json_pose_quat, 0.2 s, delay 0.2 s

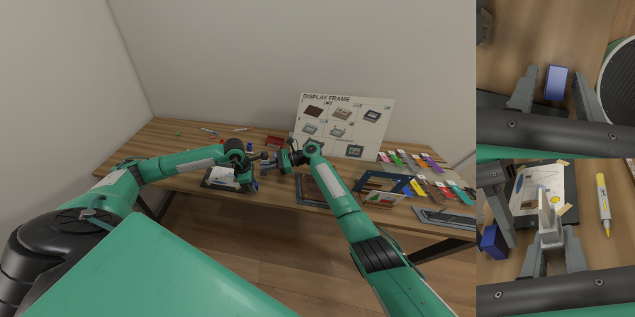R 617 176 56, -35 83 -43, 92 39 -1, 18. L 520 174 28, 15 -35 -92, -92 -38 -1, 40. Base. Head 28 44. Camera 128 41 588, 63 34 -70, 47 -88 0
{"right": {"position": [0.617, 0.176, 0.056], "rotation": [0.448, -0.470, -0.702, -0.293], "gripper": 0.018}, "left": {"position": [0.520, 0.174, 0.028], "rotation": [0.107, 0.815, -0.545, 0.165], "gripper": 0.040}, "base": [0.000, 0.000, 0.000], "head": [0.490, 0.767]}

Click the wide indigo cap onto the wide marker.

{"right": {"position": [0.618, 0.176, 0.056], "rotation": [0.449, -0.469, -0.702, -0.294], "gripper": 0.000}, "left": {"gripper": 0.000}}
